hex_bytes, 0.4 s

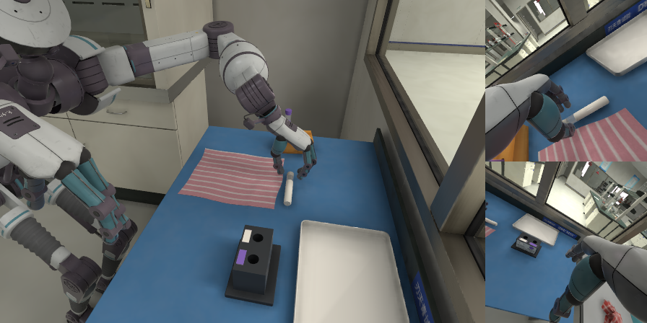R -238 304 311, 0 100 0, 94 0 -35, 119, tips 21 -14 152, 34 130 154, 9 130 155. L 142 544 731, 0 100 0, -98 0 19, 37, tips 22 -30 153, 34 -87 154, 9 -87 154. Base. Camera 1411, 0 57 82, 100 0 0

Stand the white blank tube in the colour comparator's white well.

8008008008008008000008008008008008008008008008008067FD9117E38007FDC1280677E7E880083F7FA80283F7F5800800800
